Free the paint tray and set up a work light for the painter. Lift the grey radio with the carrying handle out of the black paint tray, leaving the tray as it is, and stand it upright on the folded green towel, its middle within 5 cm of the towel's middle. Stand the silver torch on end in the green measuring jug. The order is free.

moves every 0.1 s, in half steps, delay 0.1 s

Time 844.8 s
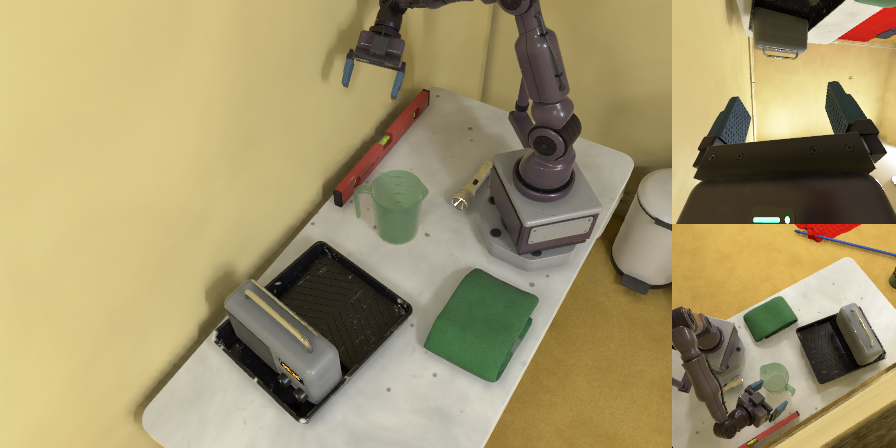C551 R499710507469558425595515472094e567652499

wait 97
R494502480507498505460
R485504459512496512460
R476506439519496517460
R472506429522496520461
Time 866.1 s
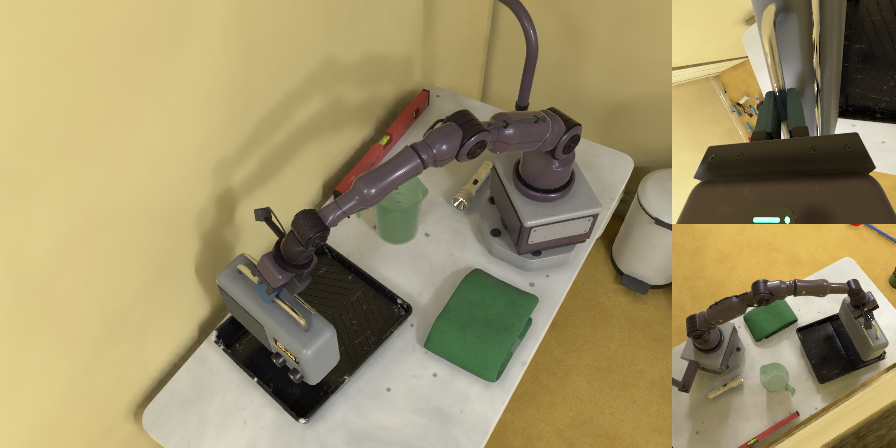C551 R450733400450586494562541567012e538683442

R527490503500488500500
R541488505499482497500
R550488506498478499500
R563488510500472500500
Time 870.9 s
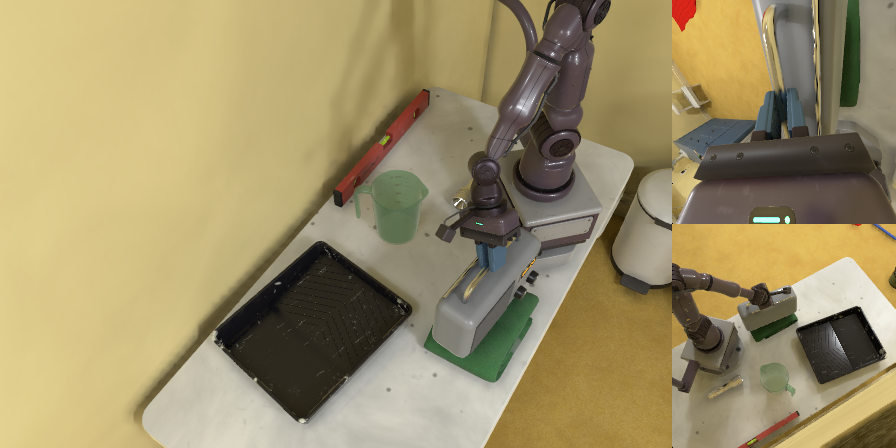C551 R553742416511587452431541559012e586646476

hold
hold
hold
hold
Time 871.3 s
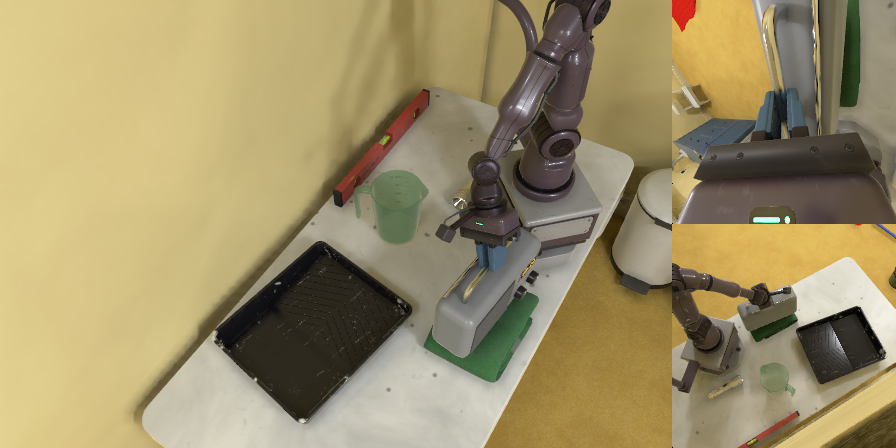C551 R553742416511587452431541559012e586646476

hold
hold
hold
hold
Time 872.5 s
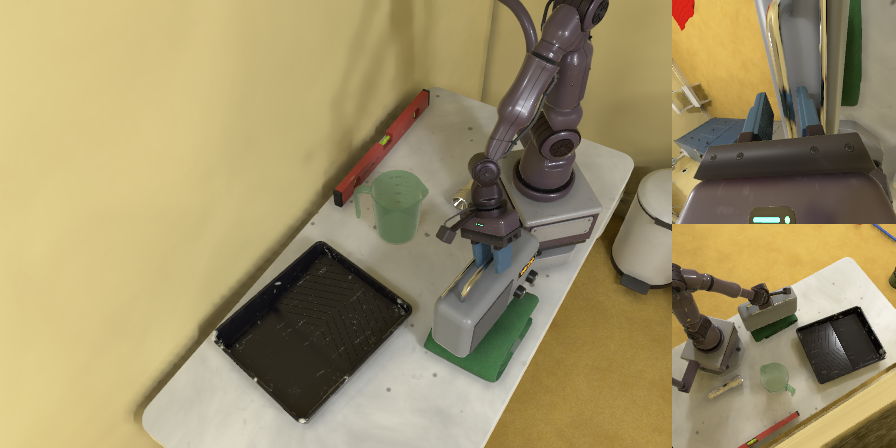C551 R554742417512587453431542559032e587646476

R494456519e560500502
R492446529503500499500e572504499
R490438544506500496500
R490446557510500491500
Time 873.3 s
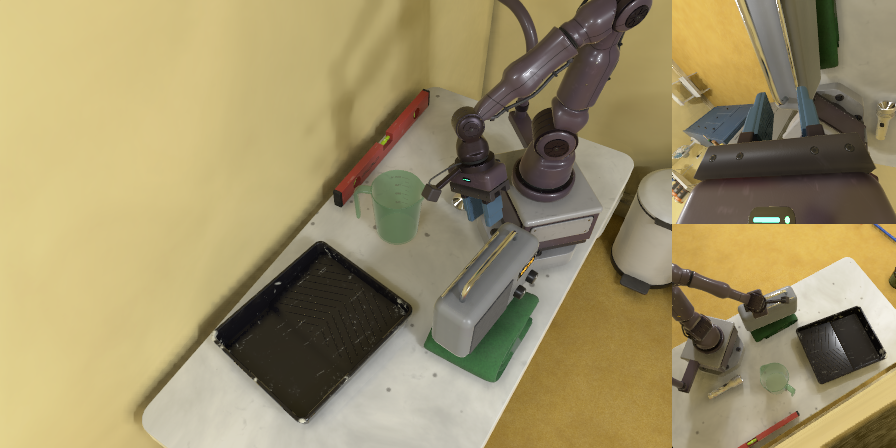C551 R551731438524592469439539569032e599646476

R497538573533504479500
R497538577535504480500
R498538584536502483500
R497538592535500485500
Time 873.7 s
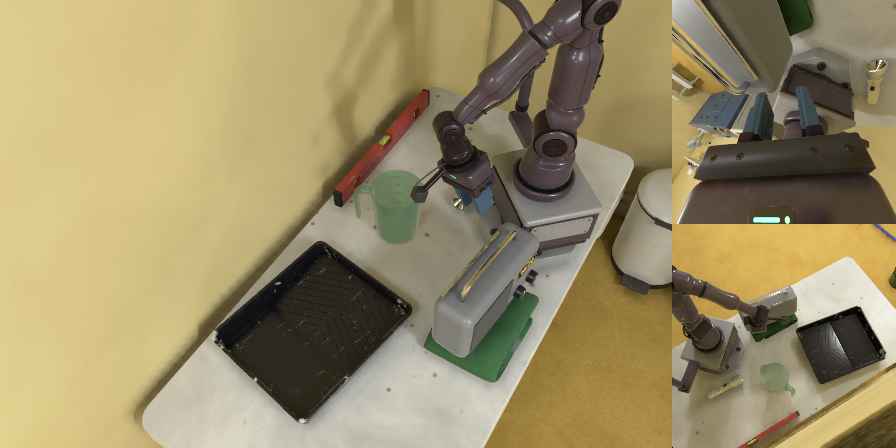C551 R550739454537592491446529579032e587646477

R497538601535496489500
R497536608536492492500
R498534610534488497500
R499530613532486501500
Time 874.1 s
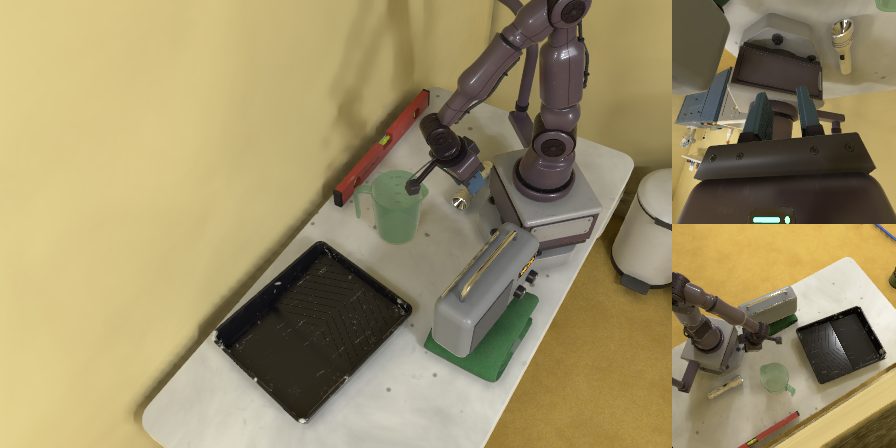C551 R550746477543589516443513581032e578647481

R498528615532484501500
R499534608529484499500
R501552588516482498500
R505570563501480498500
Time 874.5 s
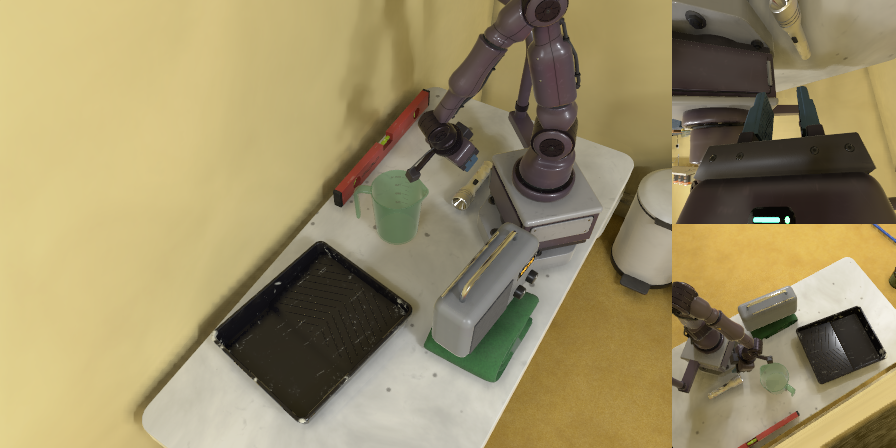C551 R550755499541584536435499576032e569649486

R506586535486480498500e421536546
R508594517477482497500
R507586505477484497500
R506570502481486498500
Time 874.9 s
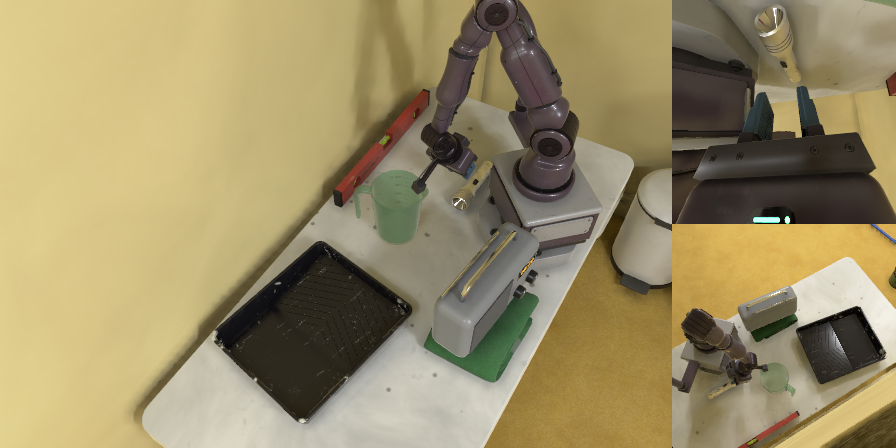C551 R552773504539587530425510566032e552658495

R504552502485490500500
R504536502488494502500
R502518501493496501500
hold
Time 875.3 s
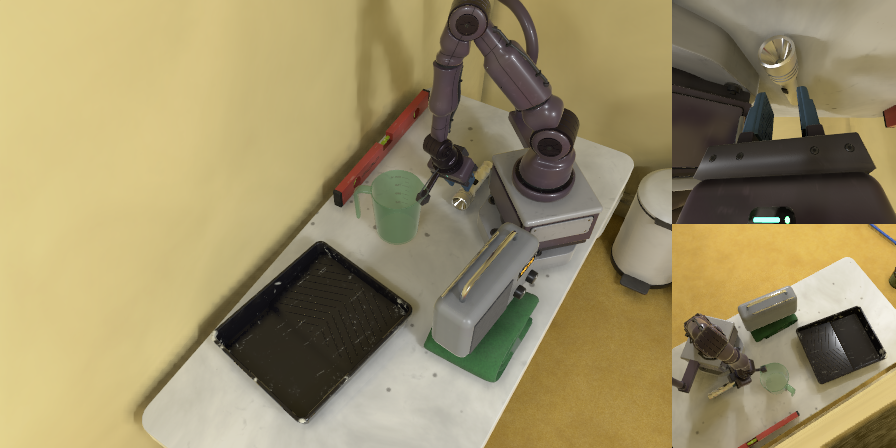C551 R553782505537590525422516561032e545664499

hold
hold
hold
hold
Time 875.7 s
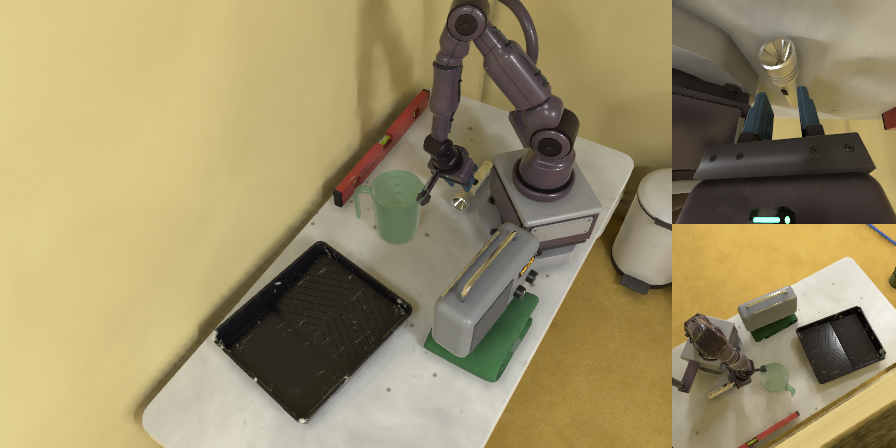C551 R553781505537590525422516560032e545664499

hold
hold
hold
hold
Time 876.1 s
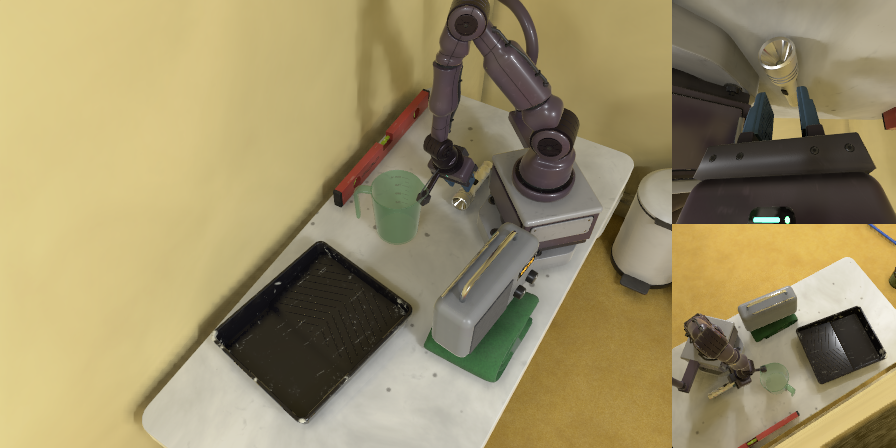C551 R553781505537590525422516560032e545664499

hold
hold
hold
hold
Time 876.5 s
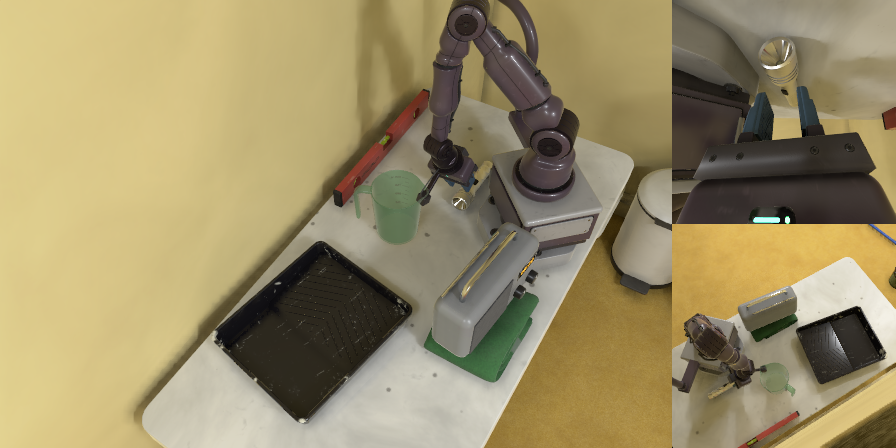C551 R553781505537590525422516560032e545664499

hold
hold
hold
hold
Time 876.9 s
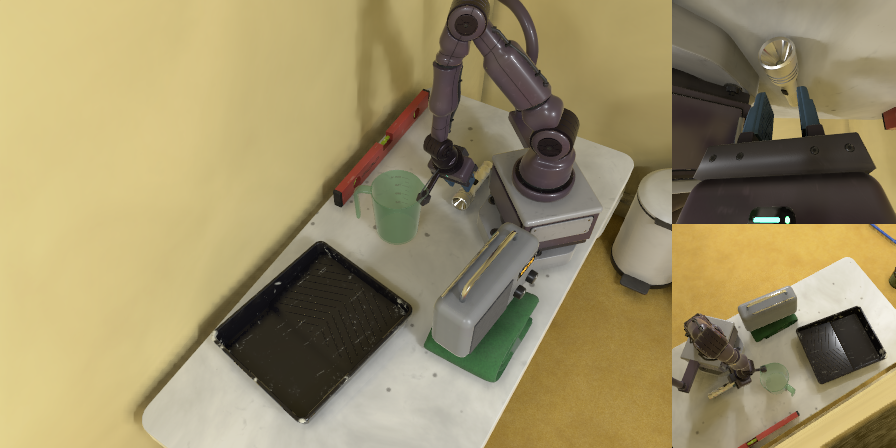C551 R553781505537590525422516560032e545664499

hold
hold
hold
hold
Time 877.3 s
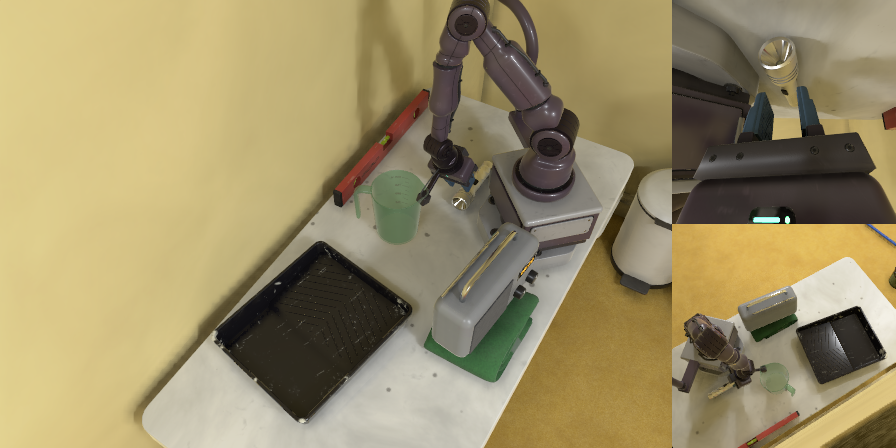C551 R553781505537590525422516560032e545664499

hold
hold
hold
hold
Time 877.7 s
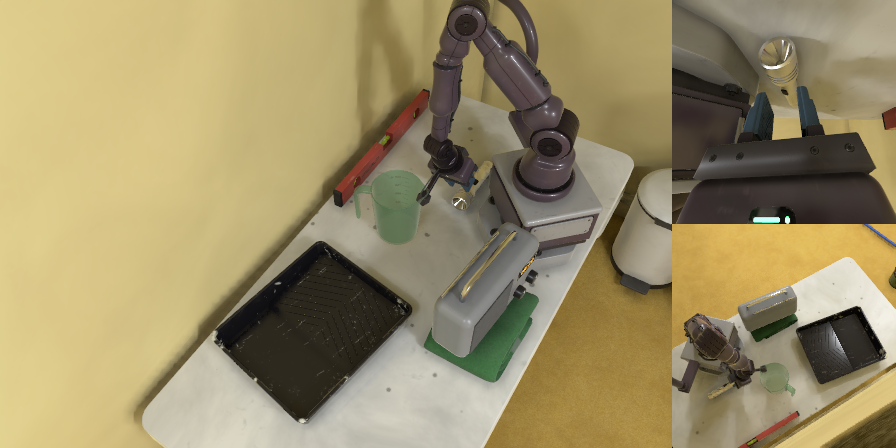C551 R553781505537590525422516560032e545664499

hold
hold
hold
R501510498502500501526
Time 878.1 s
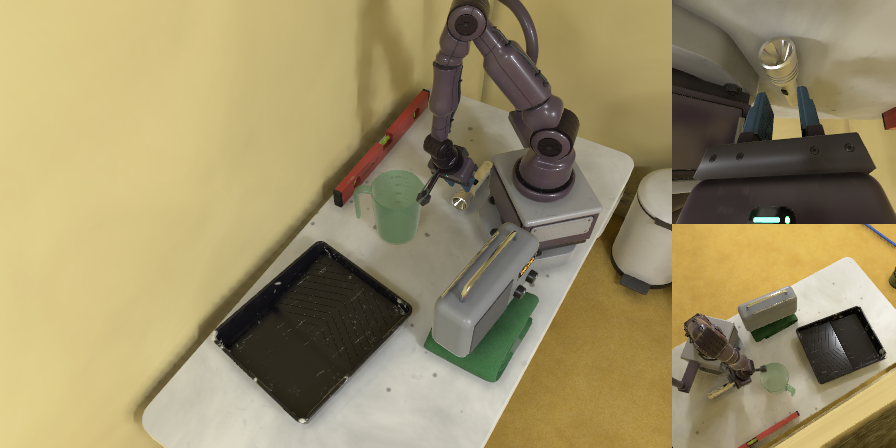C551 R553781505537590525422516560032e545664499

R502520496506498502500
R502534496511496505500
R503544497515494506500
R503548497514492508500e439552439
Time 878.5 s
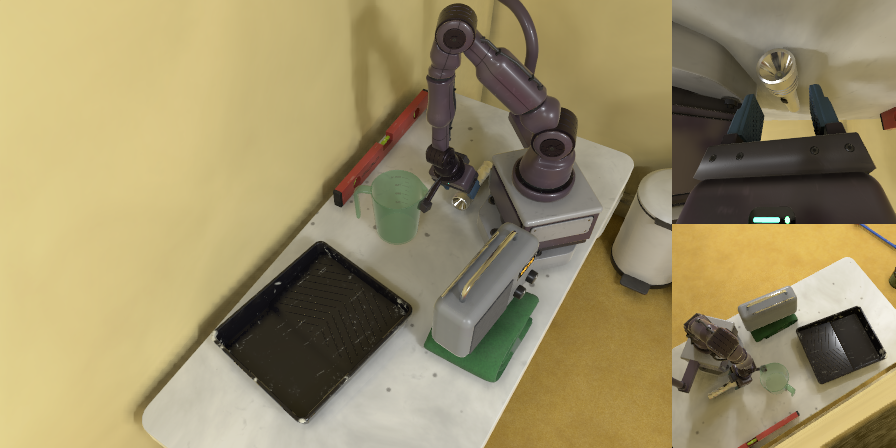C551 R553788504534589532420509559058e536670492

R502546496514494508500
R502534496510496507500
R502522496507498505500
hold
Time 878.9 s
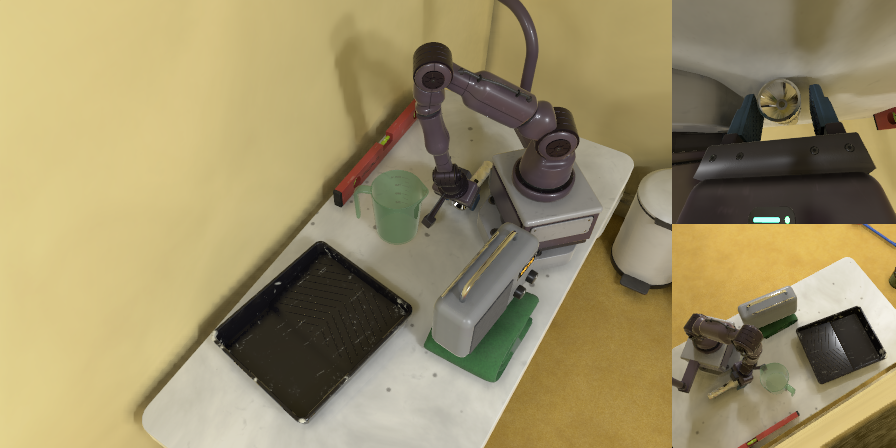C551 R554796503528587540417501556058e528679481

R501502498499500502500
R500500500
hold
hold
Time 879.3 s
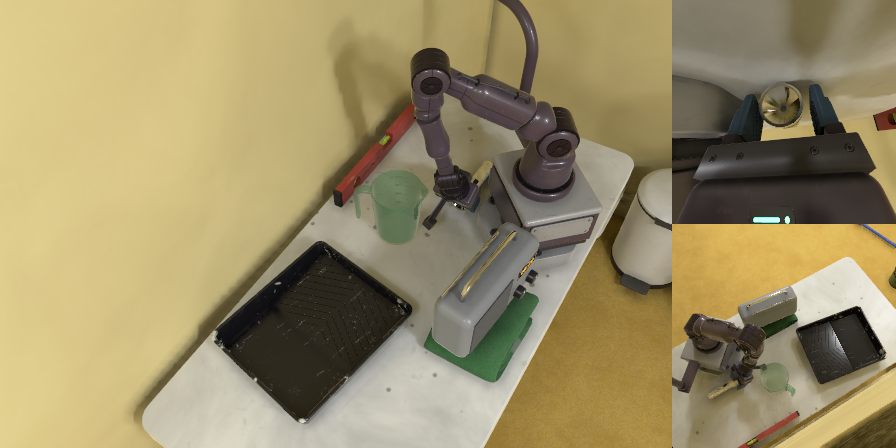C551 R554796503527588540417500556058e528680481

R500500500500500500460
R500500500500500500460
R500500500500500500460
R500500500500500500490
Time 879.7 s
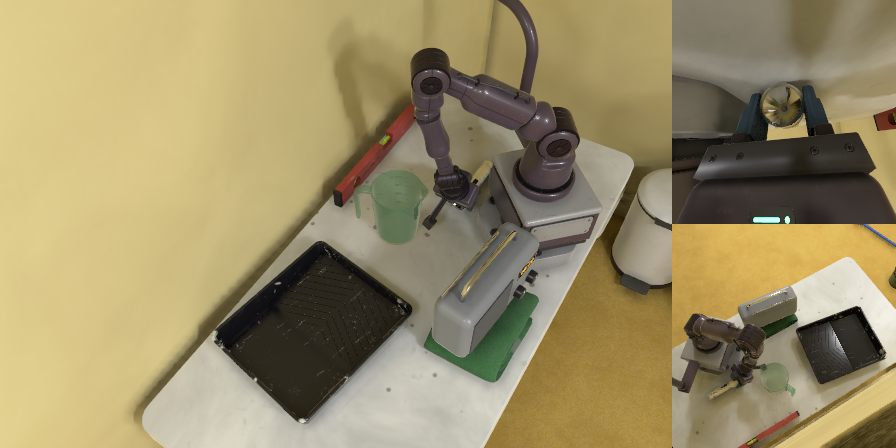C551 R554796503527588540417500556044e528680481

R500500500500500500490
R497494503500498500490
R492484509
R487470516
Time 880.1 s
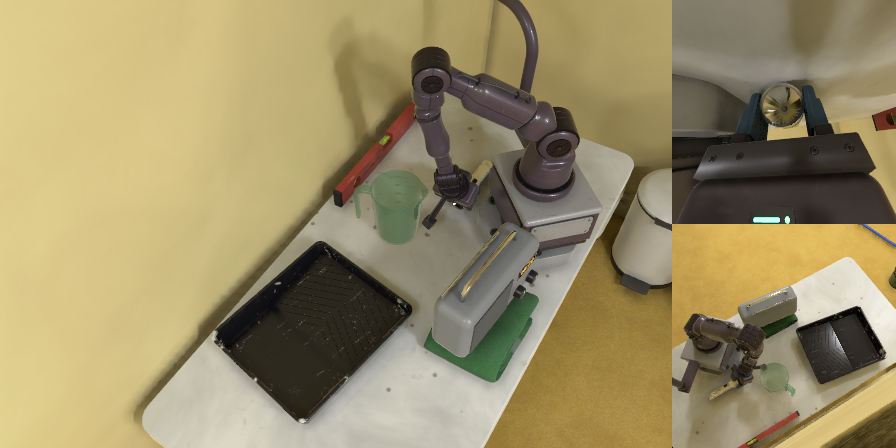C551 R553795504527588539417500556044e529678482

R482456521
R476446525
R472438529
R474440530
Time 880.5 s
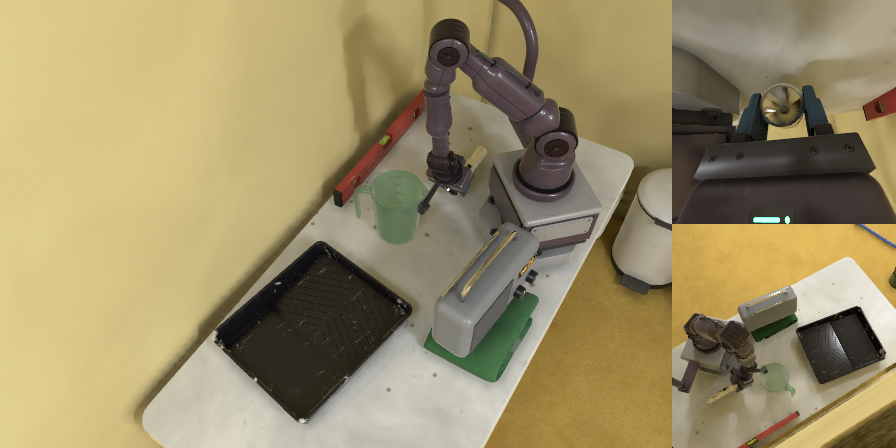C551 R548784509527588539417500556044e540666489

R478448525
R484464517
R492484508
hold
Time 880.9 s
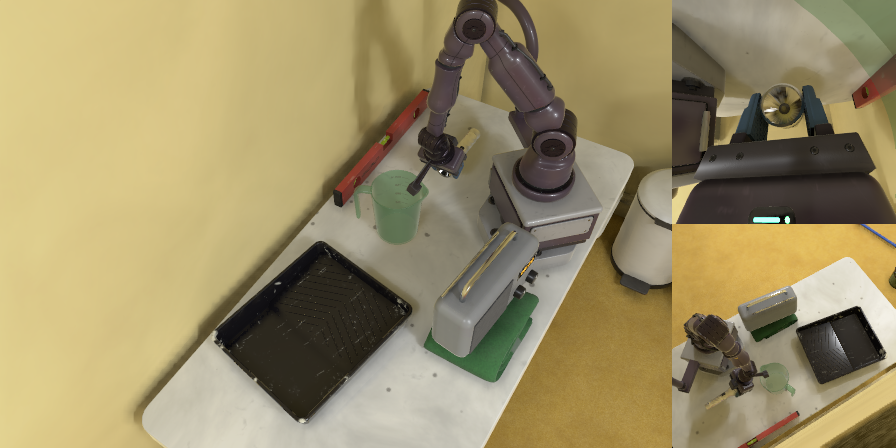C551 R545776513527588539417500556044e548660492

hold
hold
hold
R500500500503502499500
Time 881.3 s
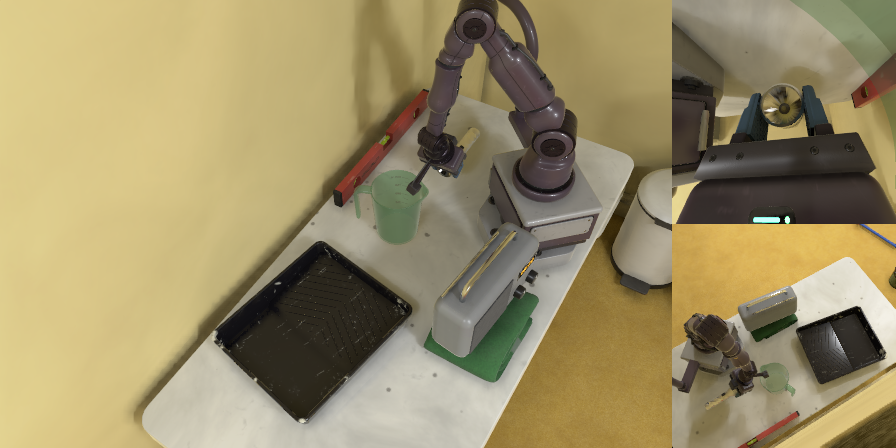C551 R545776513527588540417500556044e548660492

hold
R500498500
hold
hold
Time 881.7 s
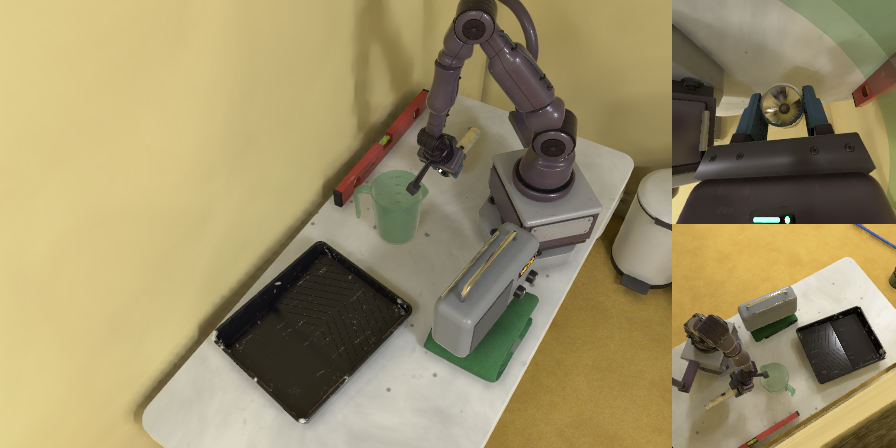C551 R545776513528587540417500556044e547660492

hold
hold
hold
hold
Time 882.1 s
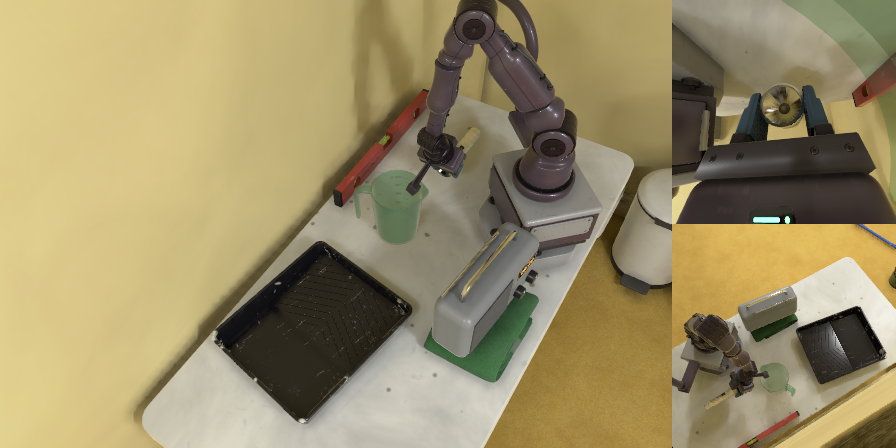C551 R545776513528587540417500556044e547660492

hold
hold
hold
hold
